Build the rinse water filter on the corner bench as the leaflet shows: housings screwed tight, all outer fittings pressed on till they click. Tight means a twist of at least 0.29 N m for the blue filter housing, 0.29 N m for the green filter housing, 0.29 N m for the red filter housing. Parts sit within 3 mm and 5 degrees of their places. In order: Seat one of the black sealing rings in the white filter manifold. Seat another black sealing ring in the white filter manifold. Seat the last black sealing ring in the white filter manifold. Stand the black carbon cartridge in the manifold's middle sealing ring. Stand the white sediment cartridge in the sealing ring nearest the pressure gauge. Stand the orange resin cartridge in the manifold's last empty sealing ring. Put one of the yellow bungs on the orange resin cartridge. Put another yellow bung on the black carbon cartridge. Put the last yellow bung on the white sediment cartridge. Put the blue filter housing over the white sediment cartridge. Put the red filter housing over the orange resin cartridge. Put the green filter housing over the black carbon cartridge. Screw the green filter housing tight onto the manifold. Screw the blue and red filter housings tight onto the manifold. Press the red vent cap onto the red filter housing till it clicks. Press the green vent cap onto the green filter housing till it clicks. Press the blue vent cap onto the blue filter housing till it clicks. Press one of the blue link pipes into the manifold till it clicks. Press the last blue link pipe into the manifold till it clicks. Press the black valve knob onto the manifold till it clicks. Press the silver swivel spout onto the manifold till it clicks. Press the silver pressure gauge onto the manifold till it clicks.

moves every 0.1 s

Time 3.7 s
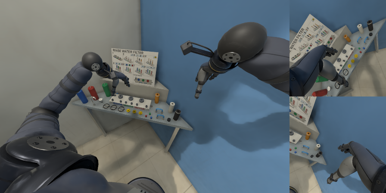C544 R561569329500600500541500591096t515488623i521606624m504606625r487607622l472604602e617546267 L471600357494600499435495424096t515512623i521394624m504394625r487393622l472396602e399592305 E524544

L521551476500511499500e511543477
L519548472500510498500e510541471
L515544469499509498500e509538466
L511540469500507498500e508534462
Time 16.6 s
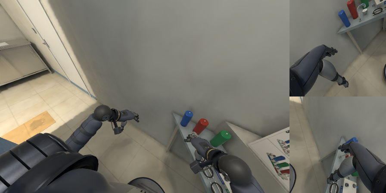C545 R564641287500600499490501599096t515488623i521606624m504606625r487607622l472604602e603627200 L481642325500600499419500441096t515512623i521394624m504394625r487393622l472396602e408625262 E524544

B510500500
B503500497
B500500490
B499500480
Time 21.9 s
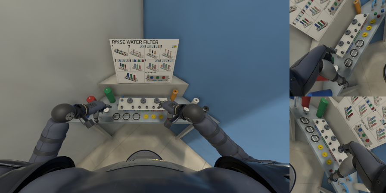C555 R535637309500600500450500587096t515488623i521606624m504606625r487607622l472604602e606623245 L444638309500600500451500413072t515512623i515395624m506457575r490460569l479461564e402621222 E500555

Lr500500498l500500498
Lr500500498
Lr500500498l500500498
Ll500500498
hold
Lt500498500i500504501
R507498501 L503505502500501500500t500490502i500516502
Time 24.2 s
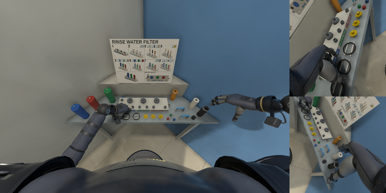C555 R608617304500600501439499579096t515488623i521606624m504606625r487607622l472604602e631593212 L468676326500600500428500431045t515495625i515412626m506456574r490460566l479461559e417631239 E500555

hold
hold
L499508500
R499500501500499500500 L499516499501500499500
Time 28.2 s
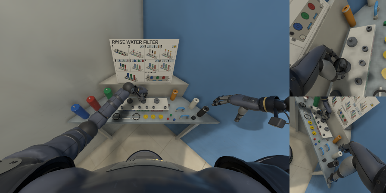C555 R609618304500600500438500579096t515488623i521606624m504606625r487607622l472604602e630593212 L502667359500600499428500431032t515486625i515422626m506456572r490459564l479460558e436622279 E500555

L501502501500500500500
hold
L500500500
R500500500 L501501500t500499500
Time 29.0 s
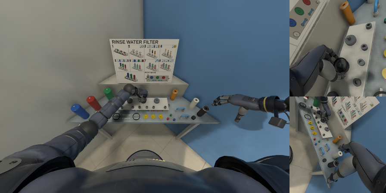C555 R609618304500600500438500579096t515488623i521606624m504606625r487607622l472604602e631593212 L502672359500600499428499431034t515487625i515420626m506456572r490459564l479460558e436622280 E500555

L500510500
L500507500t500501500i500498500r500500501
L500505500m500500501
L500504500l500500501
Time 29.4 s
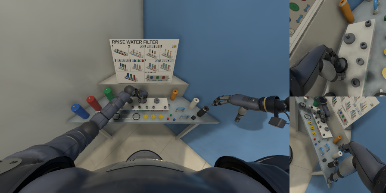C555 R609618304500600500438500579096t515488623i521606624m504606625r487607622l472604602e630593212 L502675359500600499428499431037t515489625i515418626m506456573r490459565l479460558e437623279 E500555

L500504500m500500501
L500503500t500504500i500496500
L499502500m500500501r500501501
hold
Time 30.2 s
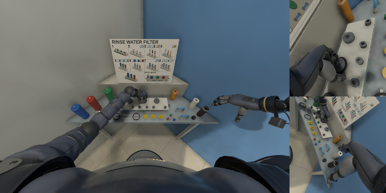C555 R609618304500600500438500579096t515488623i521606624m504606625r487607622l472604602e631593212 L502676359500600499428499431043t515493625i515414626m506456574r490460566l478460559e437623279 E500555

L500492500
L500484500
L500482500
L500485499
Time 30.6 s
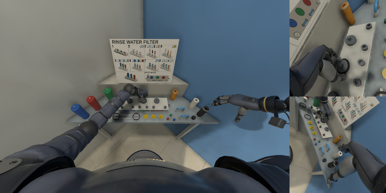C555 R609618304500600500438500579096t515488623i521606624m504606625r487607622l472604602e631593212 L502671359500600500428500431043t515493625i515414626m506456574r490460566l478460559e436622280 E500555

L500491499
hold
hold
L500503500500498500500t500497500i500502500
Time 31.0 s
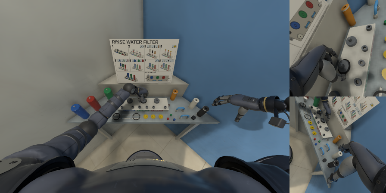C555 R609618304500600500438500579096t515488623i521606624m504606625r487607622l472604602e631593212 L502669359500600500428500430043t515493625i515414626m506456574r490460566l478460559e436622280 E500555

L500506500500496500500t500489500i500510500
L500505500500494500500i500510500
L500502500501492500500t500501500i500501500
L500500500501492500500t500499499i500502499m500500499r500500499
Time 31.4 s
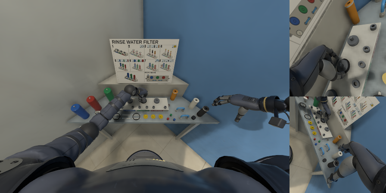C555 R609618304500600500438500579096t515488623i521606624m504606625r487607622l472604602e631593212 L502670359500600500436500424032t515486625i515421626m506456574r490460566l478460559e437623278 E500555

L500500500500492500500i500504500m500500501r499500500
L500500500500492500500t500496500i500505500m500500501
L500500500500492500500t500499500i500501500
L500500500500492500500t500497500i500502499m500500499r500500499
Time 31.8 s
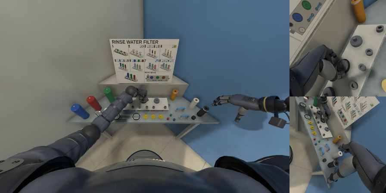C555 R609618304500600500438500579096t515488623i521606624m504606625r487607622l472604602e631593212 L502670359500600500445500416028t515483624i515425625m506456575r490460566l478460559e439625276 E500555

L500500499500493500500i500501500m500500499r501500500
L500502499500495500500t500499500i500503500
L500503500m500500499r500499499l501500499
L500504501t500499500i500499500m500500501r500500501l500501500
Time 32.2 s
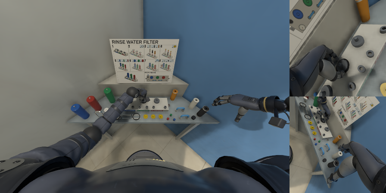C555 R609618304500600500438500579096t515488623i521606624m504606625r487607622l472604602e630593212 L502671359500600500451500413025t515481624i515427625m506456573r490460565l479460559e441626275 E500555

L500504500t500503500i500495500m500500501
Lr500500501l500500501
L500501500
L499501500
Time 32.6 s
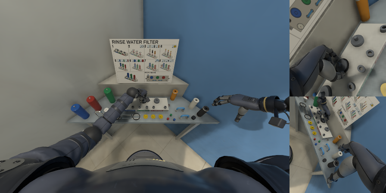C555 R609618304500600500438500579096t515488623i521606624m504606625r487607622l472604602e631593212 L502672359500600500451500413030t515484624i515422625m506457574r490460566l479461560e441626275 E500555

Lt500504500i500496500
L500501500
L500502500
L500503500
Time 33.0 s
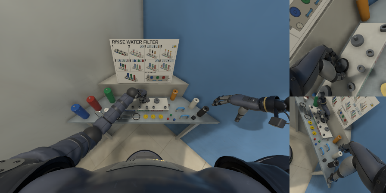C555 R609618304500600500438500579096t515488623i521606624m504606625r487607622l472604602e631593212 L502673359500600500451500413035t515487624i515419625m506457574r490460566l479461560e441626274 E500555

L500504500t500504500i500497500
Lt500504500i500496500
hold
hold
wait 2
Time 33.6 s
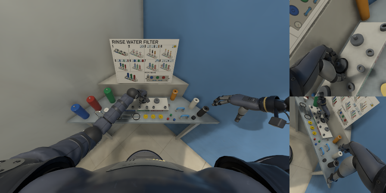C555 R609618304500600500438500579096t515488623i521606624m504606625r487607622l472604602e631593212 L502674359500600500450500413041t515491624i515415625m506457574r490460566l479461560e441626274 E500555

L500495500
L500491500
L499489500e495497503
L499491500e493496505
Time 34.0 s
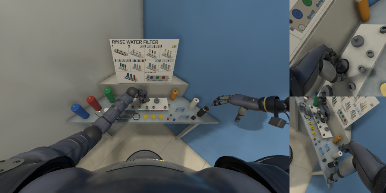C555 R609618304500600500438500579096t515488623i521606624m504606625r487607622l472604602e630593212 L502671359500600500450500413041t515491624i515415625m506457574r490460566l479461560e440626275 E500555

L500494500
hold
hold
hold
L500502500t500494500i500508500
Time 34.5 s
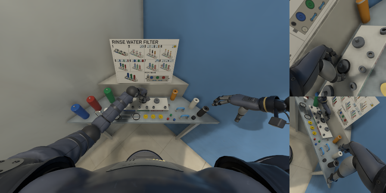C555 R609618304500600500438500579096t515488623i521606624m504606625r487607622l472604602e630593212 L502669359500600500451500413041t515491624i515415625m506457574r490460566l479461560e439625276 E500555

L500504500i500511500
Lt500494500i500505500
L499501499t500496500i500504500
L500501499501501500500
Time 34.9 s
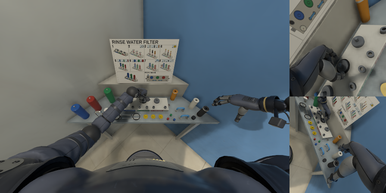C555 R609618304500600500438500579096t515488623i521606624m504606625r487607622l472604602e631593212 L502670359500600500450500413030t515485624i515423625m506457574r490460566l479461560e439625276 E500555

L500501500t501497500
Lt501499500i500502500
Lt500499500i500503500m500500498r500500498l500500499
Lt500499500i500502500m500500499r500500499l501500500
Lt500498500i500502500m500500499l500500499
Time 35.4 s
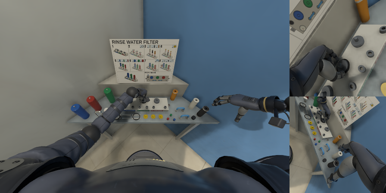C555 R609618304500600500438500579096t515488623i521606624m504606625r487607622l472604602e630593212 L502671359500600501450501414026t515482624i515427625m506457573r490460565l479461559e439625275 E500555

L499501500i500499500m500500501r500500501l500500501
L499503500
L500504499
L501504499t500503500i500496500
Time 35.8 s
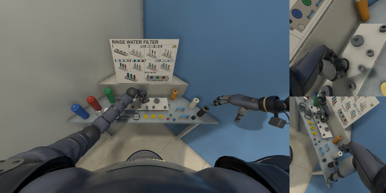C555 R609618304500600500438500579096t515488623i521606624m504606625r487607622l472604602e631593212 L502672359500600501450500414025t515481624i515426625m506457574r490460566l479461560e439625275 E500555

hold
L500501500
hold
Lt500504500i500496500
L500501500t500504500
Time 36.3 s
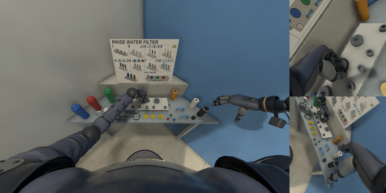C555 R609618304500600500438500579096t515488623i521606624m504606625r487607622l472604602e630593212 L502673359500600501450501414029t515484624i515422626m506457574r490460566l479461560e439626275 E500555

L500502500
L500503500
L499504500t500504500i500497500
Lt500505500i500496500
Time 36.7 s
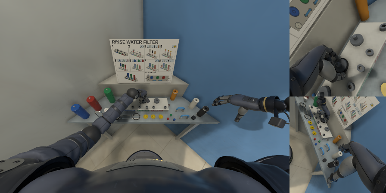C555 R609618304500600500438500579096t515488623i521606624m504606625r487607622l472604602e630593212 L502674359500600501450501414036t515488624i515418626m506457574r490460566l479461560e440626275 E500555

Lt500504500
L500500500
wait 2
L500499500t500497500i500503500
Li500502500m500500499r500500499l500500499
L500499500t500496500i500503500m500500501r499500500
Lm500500499
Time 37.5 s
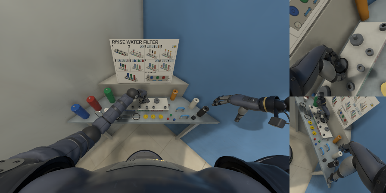C555 R609618304500600500438500579096t515488623i521606624m504606625r487607622l472604602e631593212 L502674359500600501450501414036t515488624i515418626m506457574r490460566l478461559e440626275 E500555

Li500502500r500500499l501500499
Li500502500m500499500r501500500l501500500
Lt500499500i500502500m500500499r500500499
Lt500498500i500502500r500500499l500500499
L500501500t500499500i499500500m500500501r500500501l500500501
L500503500i500499500r500500501
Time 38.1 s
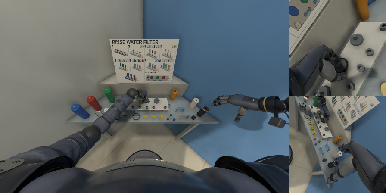C555 R609618304500600500438500579096t515488623i521606624m504606625r487607622l472604602e631593212 L502674359500600501450501414034t515487624i515420626m506456573r490460565l479461559e440626275 E500555

L500504500i500499500
L500505500
L500504501
L500504500
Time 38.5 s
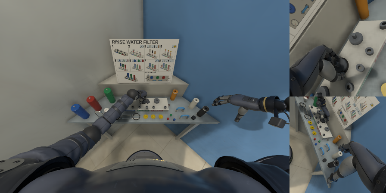C555 R609618304500600500438500579096t515488623i521606624m504606625r487607622l472604602e630593212 L502676359500600501450501414034t515487624i515420626m506456574r490460566l479461560e440626275 E500555

hold
Lt500504500i500496500
Lt500507500i500494500
L500499500t500507500
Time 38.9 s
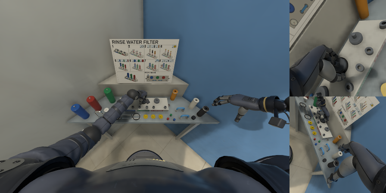C555 R609618304500600500438500579096t515488623i521606624m504606625r487607622l472604602e631593212 L502676359500600501450501414039t515490624i515416626m506456574r490460566l479461560e440626275 E500555

Lt500503500
hold
hold
L499490500t500501500i500498500
L499481499
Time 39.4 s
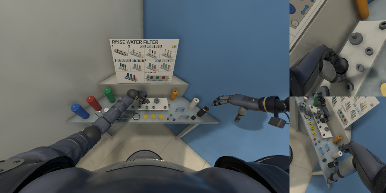C555 R609618304500600500438500579096t515488623i521606624m504606625r487607622l472604602e630593212 L502676359500600500450500414043t515493624i515414626m506456574r490460566l479461560e440626275 E500555

L496474491500502500500i500499500e485497501
L491473479499505500500e474497497
L485481467499508500500
L482493457499511500500
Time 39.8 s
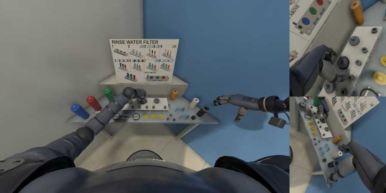C555 R609618304500600500438500579096t515488623i521606624m504606625r487607622l472604602e630593212 L498664350500600500444500417045t515494624i515412626m506456574r490460566l479461560e430625272 E500555

L481504454499512500500
L481512455499511500500
L483518459499510500500
L486521466499509500500
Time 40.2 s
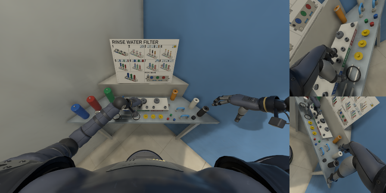C555 R609618304500600500438500579096t515488623i521606624m504606625r487607622l472604602e631593212 L490668331500600500431500427045t515494624i515412626m506456574r490460566l479461560e416626260 E500555

L491522480
L496519493
L499511499
hold
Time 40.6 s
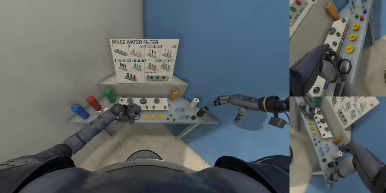C555 R609618304500600500438500579096t515488623i521606624m504606625r487607622l472604602e631593212 L488676326500600500428500430045t515494624i515412626m506456574r490460566l479461560e413626255 E500555

hold
L500500499
hold
hold
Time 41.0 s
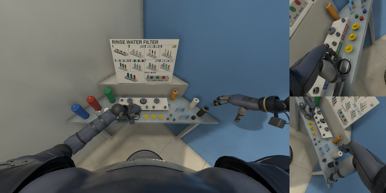C555 R609618304500600500438500579096t515488623i521606624m504606625r487607622l472604602e631593212 L488676326500600499428500430045t515494624i515412626m506456574r490460566l479461560e413626255 E500555

L500509500501501500500
L501517500
L501518500
L500514500
